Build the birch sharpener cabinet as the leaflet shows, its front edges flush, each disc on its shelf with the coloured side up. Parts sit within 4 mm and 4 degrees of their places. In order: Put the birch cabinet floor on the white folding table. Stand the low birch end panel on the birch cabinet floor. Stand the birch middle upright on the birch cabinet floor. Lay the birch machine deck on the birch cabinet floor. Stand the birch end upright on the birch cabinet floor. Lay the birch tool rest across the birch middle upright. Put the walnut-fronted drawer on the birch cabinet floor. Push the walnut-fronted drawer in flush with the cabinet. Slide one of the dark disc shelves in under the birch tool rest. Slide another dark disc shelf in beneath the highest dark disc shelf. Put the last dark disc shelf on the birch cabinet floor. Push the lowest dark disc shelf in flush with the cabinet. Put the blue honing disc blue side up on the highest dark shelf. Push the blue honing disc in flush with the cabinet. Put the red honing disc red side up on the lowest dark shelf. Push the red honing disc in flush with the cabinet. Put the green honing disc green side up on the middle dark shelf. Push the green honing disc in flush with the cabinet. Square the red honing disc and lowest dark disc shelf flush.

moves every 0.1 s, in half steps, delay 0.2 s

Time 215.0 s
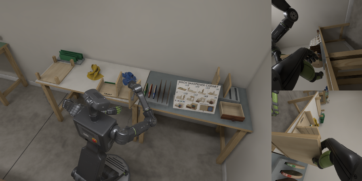C545 R504809567537570561414501551012t515533624i524560625m507560624r490543556l478542551e537820476 L463867542545544577411522539046t515484624i521422625m504423625r487422622l472420610e347836534

L552450479534510503500
L558430487534506495500
Ri498488496 L558416493532504489500
L554410497528504485500e562500525
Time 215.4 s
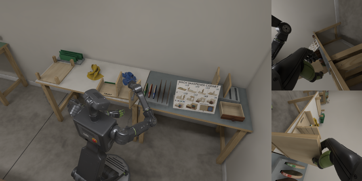C545 R505809567537570560414501551012t515533624i524560625m507560624r490543556l478542551e537820476 L471863536547530583413502549046t515484624i521422625m504423625r487422622l472420610e358841538

L546414499524504486500
L534430497518502488500
L524450498512500492500
L512474498508500496500
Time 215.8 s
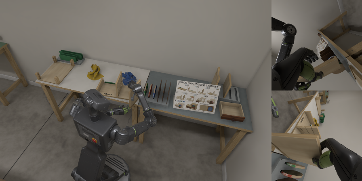C545 R505810566537570560414501551012t515533624i524560625m507560624r490543556l478542551e537820476 L484844535551507586414499551046t515484624i521422625m504423625r487422622l472420610e372842542

L502490498
hold
hold
hold
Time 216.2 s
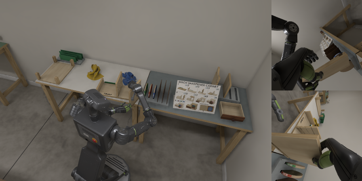C545 R505809566537570561414501551012t515533624i524560625m507560624r490543556l478542551e537820476 L487837535551500586414499551046t515484624i521422625m504423625r487422622l472420610e376842543

hold
hold
L502498496
hold
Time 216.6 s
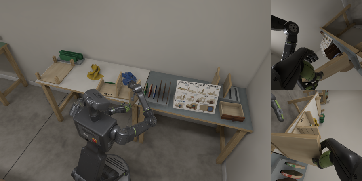C545 R505809566537570561414501551012t515533624i524560625m507560624r490543556l478542551e537820476 L487837535552500586414500552046t515484624i521422625m504423625r487422622l472420610e376842543

L500498498
hold
hold
Rt501526490m498485492 L510500514
L521504532502502498500
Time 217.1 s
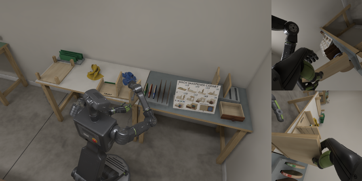C545 R505809566537570560414501551012t515533624i524560625m507560624r490543556l478542551e537820476 L487837535552500586414500552046t515484624i521422625m504423625r487422622l472420610e376842543

L527504541504502498500
L527502543
L527498541e514480516
L527496541
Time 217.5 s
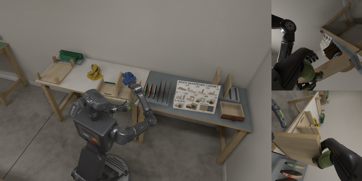C545 R505809566537570560414501551012t515533624i524560625m505560624r490543556l478542551e537820476 L491838542552498585415500552046t515484624i521422625m504423625r487422622l472420610e377841544

L527496541
L525496540
L523496536
L519496530
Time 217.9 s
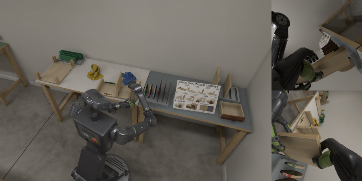C545 R505809566537570560414501551012t515533624i524560625m505560624r490543556l478542551e537820476 L498838553552498585415499552046t515484624i521422625m504423625r487422622l472420610e380837548

L510496516
L502498504
hold
hold
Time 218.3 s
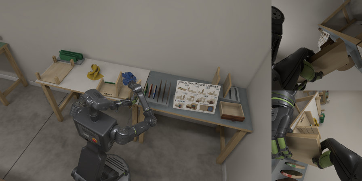C545 R505810567537570560414501551012t515533624i524560625m505560624r490543556l478542551e537820476 L502838558552498585415499552046t515484624i521422625m504423625r487422622l472420610e382836548

Lt500495500i500504500m500505500r500505500l500503500
hold
Lt500495500i500504500m500505500r500505500
Lt499496500i500504500m500505500r500505500l500503500
Lt499497500i500504500m500505500r500505500l500503500
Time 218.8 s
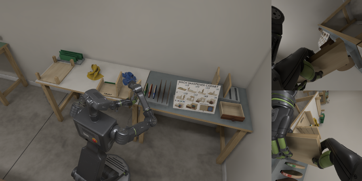C545 R505809566537570560414501551012t515533624i524560625m505560624r490543556l478542551e537820476 L502838558552498585415499552039t516480624i521426625m504427625r487426622l472423610e382836548

Lt500497500i500504500m500505500r500505500l500503500
Lt500497500i500504500m500505500r500505500l500504500
Lt500496500i500504500m500505500r500505500l500504500
Lt500496500i501504500m500505500r500505500l500504500
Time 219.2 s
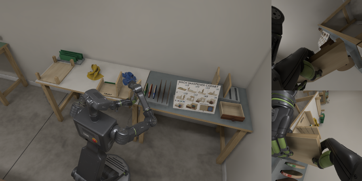C545 R505809566537570560414501551012t515533624i524560625m505560624r490543556l478542551e537820476 L502838558552498585415499552031t515477624i521430625m504432625r487431622l472426610e382836548

Lt500496500i501504500m500505500r500505500l500505500
Rt500526489 Lt500496500i500504500m500505500r500505500l500506500
Lt500501500i500504500m500505500r500506500l500506500
Li500504500m500505500r500506500l500506499
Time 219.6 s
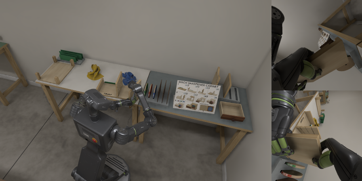C545 R505809566537570560414501551012t515533624i524560625m505560624r490543556l478542551e537820476 L502838558552498585415499552021t515473624i521435625m504438625r487438622l472431610e382836548

Li500504501m501500500r500506500l500506500
Li500504501r500500499l500506500
Li500505500l500505500
Li500507500l501506500
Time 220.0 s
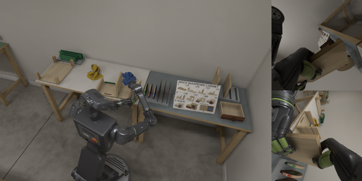C545 R505809566537570560414501551012t515533624i524560625m505560624r490543556l478542551e537820476 L502838558552498585415499552019t515475625i521440625m504443626r487444622l472439609e382836548

Li500507500l501505500
Lt501490498i499504498m500503499l500503500
Lt502475493i499510495m500506497r501502500
Lt504463486i499515492m500509496r501503499l500502499
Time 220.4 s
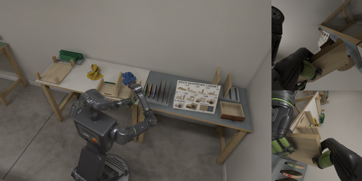C545 R505809566537570561414501551012t515533624i524560626m504560624r490543556l478542551e537820476 L502838558552498585415499552018t515476625i521446627m505441626r487442621l472445610e382836548

Lt504463484i499520490m500508496r501504499l501503499
Lt504463484i498522490m500510496l502504499
hold
Rt499525490i497487495m501485492
